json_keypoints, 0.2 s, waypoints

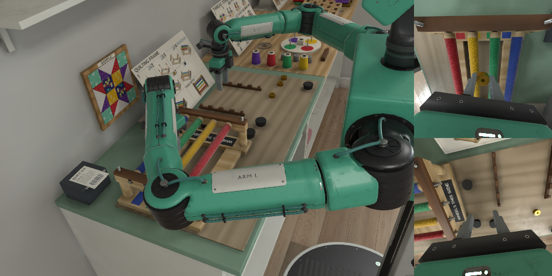R 604 -321 1014, 0 0 -100, -8 -100 0, 46. L 634 69 1003, 0 0 -100, 96 -27 0, 29. Base. Camera 159 780 1677, 35 -71 -61, -92 -37 -10
{"right": {"points": [603.7, -321.3, 1133.7, 606.9, -288.2, 1013.8, 601.5, -354.0, 1013.6]}, "left": {"points": [634.3, 69.3, 1123.4, 657.6, 62.2, 1003.4, 610.3, 75.3, 1003.5]}, "base": [0.0, 0.0, 0.000]}

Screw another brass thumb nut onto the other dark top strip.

{"right": {"points": [603.6, -321.7, 1133.8, 606.7, -288.5, 1013.9, 601.4, -354.3, 1013.7]}, "left": {"points": [683.5, 110.4, 1125.4, 703.2, 110.3, 1005.4, 663.9, 109.9, 1005.4]}}
